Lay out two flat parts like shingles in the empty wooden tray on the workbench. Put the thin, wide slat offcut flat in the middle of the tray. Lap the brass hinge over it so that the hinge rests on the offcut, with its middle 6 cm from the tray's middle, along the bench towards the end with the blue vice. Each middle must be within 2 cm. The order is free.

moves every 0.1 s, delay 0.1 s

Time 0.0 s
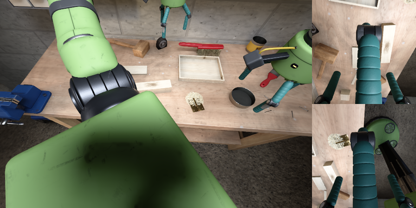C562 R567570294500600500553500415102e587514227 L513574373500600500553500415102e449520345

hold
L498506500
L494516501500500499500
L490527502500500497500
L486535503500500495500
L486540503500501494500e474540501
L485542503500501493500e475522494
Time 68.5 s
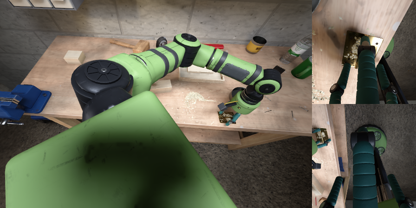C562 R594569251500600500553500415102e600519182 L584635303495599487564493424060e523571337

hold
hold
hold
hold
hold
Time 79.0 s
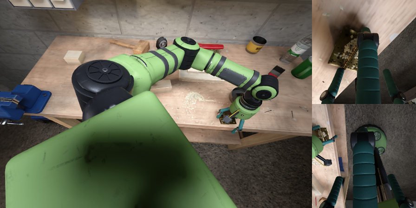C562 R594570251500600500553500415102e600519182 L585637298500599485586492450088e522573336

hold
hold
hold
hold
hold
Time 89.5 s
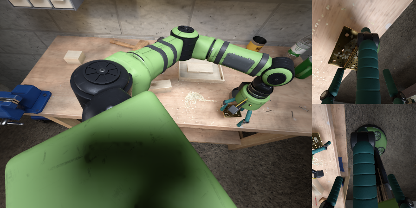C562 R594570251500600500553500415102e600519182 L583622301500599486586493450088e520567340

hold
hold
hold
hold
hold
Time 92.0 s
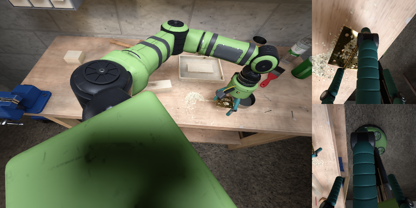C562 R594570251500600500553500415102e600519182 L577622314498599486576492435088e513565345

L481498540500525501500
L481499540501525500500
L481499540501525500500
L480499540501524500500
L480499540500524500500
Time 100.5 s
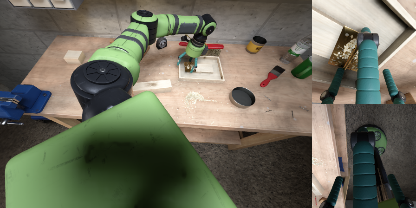C562 R594569251500600500553500415102e600519182 L544632383486599501447493415088e489563355

hold
hold
hold
hold
hold
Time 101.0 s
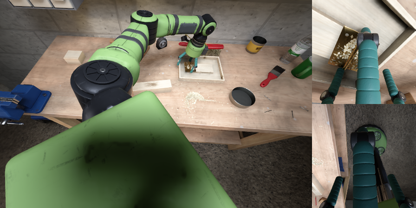C562 R594569251500600500553500415102e600519182 L544632383486599501447493415088e489563355

hold
hold
hold
hold
hold
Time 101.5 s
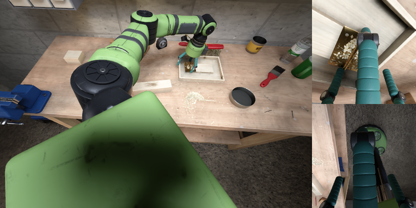C562 R594569251500600500553500415102e600519182 L544632383486599501447493415088e489563355

hold
hold
hold
L500501500500500500514
hold
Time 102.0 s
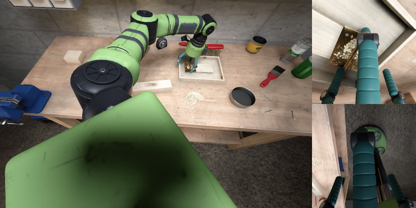C562 R594569251500600500553500415102e600519182 L544632383486599501447493415088e489563355

hold
hold
hold
hold
hold
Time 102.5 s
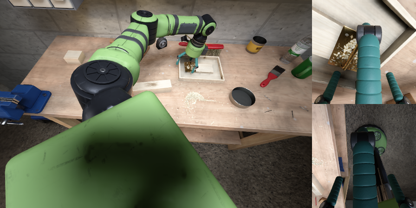C562 R594569251500600500553500415102e600519182 L544632383486599501447493415102e488563355

hold
hold
hold
hold
hold
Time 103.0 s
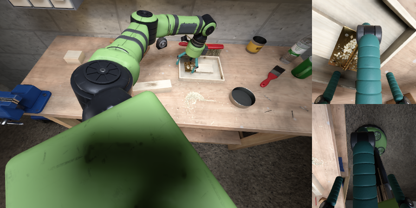C562 R594569251500600500553500415102e600519182 L544632383486599501447493415102e489563355

hold
hold
hold
hold
hold
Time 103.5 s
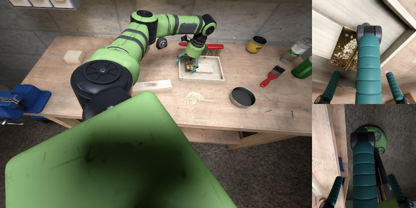C562 R594569251500600500553500415102e600519182 L544632383486599501447493415102e489563355

hold
hold
hold
hold
hold
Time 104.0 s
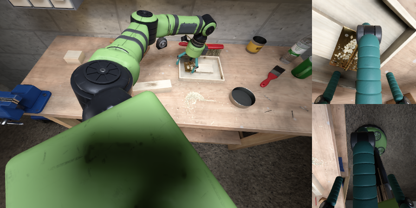C562 R594569251500600500553500415102e600519182 L544632383486599501447493415102e489563355

hold
hold
hold
hold
hold
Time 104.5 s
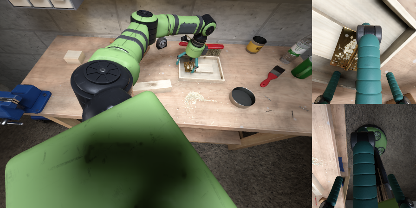C562 R594569251500600500553500415102e600519182 L544632383486599501447493415102e489563355

hold
L500499500500500500474
hold
hold
hold
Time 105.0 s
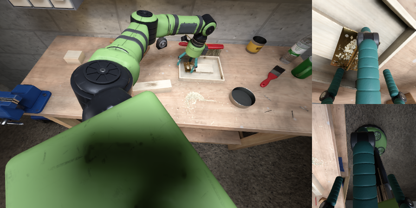C562 R594569251500600500553500415102e600519182 L544632383486599501447493415088e488563355

L500501500
hold
L500501501
hold
hold
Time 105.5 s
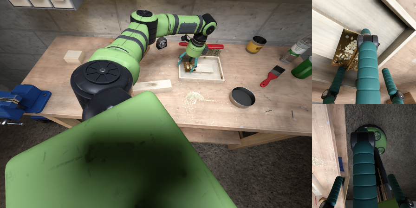C562 R594569251500600500553500415102e600519182 L544631383486599501447494415084e489563355

L500501500500500500490
hold
hold
hold
hold
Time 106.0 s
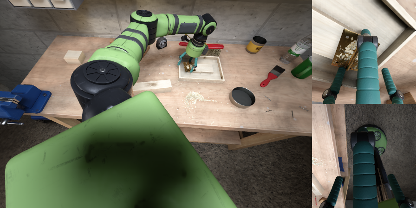C562 R594569251500600500553500415102e600519182 L544631383486599501447494415083e488563355

hold
hold
hold
hold
hold
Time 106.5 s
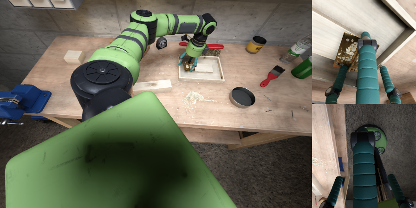C562 R594569251500600500553500415102e600519182 L544631383487599502447494415075e488563355

hold
hold
hold
hold
hold
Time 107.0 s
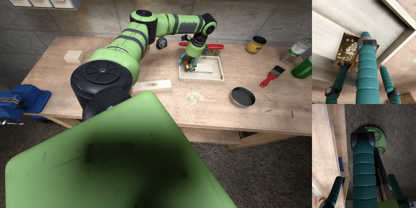C562 R594569251500600500553500415102e600519182 L544631383487599501447494415075e488563355

hold
hold
hold
hold
hold
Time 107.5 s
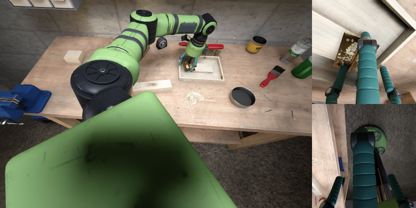C562 R594569251500600500553500415102e600519182 L544631383487599501447494415075e488563355

hold
hold
hold
hold
hold
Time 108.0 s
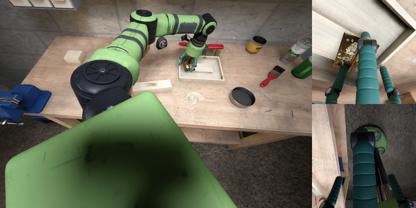C562 R594569251500600500553500415102e600519182 L544631383487599501447494415075e488563355

hold
hold
hold
hold
hold
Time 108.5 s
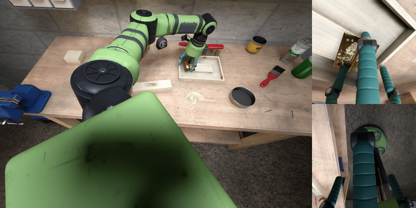C562 R594569251500600500553500415102e600519182 L544631383487599501447494415075e488563355

hold
hold
hold
hold
hold
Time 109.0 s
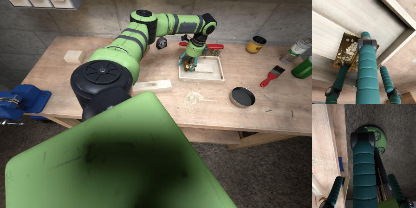C562 R594569251500600500553500415102e600519182 L544631383487599501447494415075e488563355

hold
hold
hold
hold
hold
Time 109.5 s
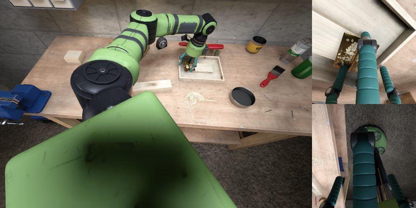C562 R594569251500600500553500415102e600519182 L544631383487599501447494415075e488563355

hold
hold
hold
hold
hold
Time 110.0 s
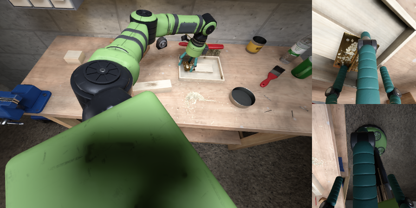C562 R594569251500600500553500415102e600519182 L544631383487599501447494415075e488563355

hold
hold
hold
hold
hold
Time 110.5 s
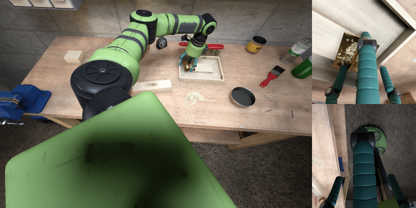C562 R594569251500600500553500415102e600519182 L544631383487599501447494415075e488563355

hold
hold
hold
hold
hold
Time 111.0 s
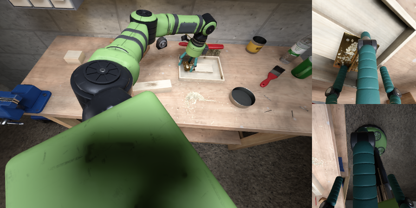C562 R594569251500600500553500415102e600519182 L544631383487599501447494415075e488563355

hold
hold
hold
hold
hold
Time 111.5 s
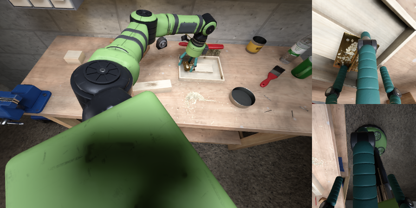C562 R594569251500600500553500415102e600519182 L544631383487599501447494415075e488563355

hold
hold
hold
hold
hold
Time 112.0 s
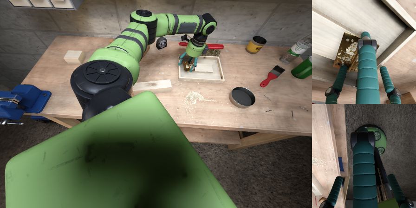C562 R594569251500600500553500415102e600519182 L544631383487599501447494415075e488563355

hold
hold
hold
hold
hold
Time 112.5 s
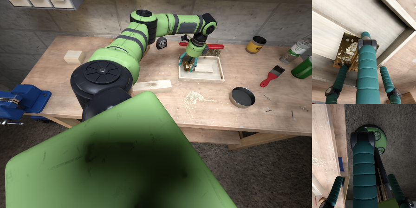C562 R594569251500600500553500415102e600519182 L544631383487599501447494415075e488563355

hold
hold
hold
hold
hold
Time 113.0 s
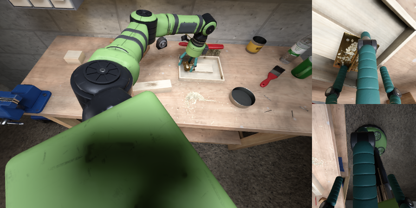C562 R594569251500600500553500415102e600519182 L544631383487599501447494415075e488563355

hold
hold
hold
hold
hold
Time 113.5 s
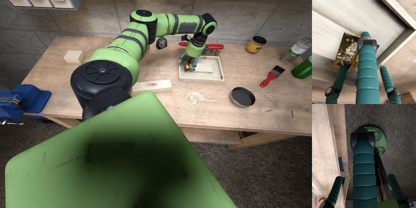C562 R594569251500600500553500415102e600519182 L544631383487599501447494415075e488563355

hold
hold
hold
hold
hold
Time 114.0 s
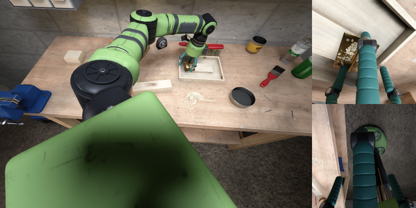C562 R594569251500600500553500415102e600519182 L544631383487599501447494415075e488563355

hold
hold
hold
hold
hold
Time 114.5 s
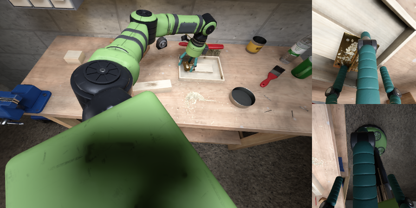C562 R594569251500600500553500415102e600519182 L544631383487599501447494415075e488563355

hold
hold
hold
hold
hold
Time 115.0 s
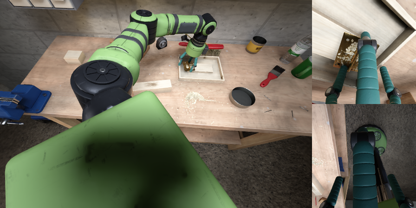C562 R594569251500600500553500415102e600519182 L544631383487599501447494415075e488563355

hold
hold
hold
hold
hold
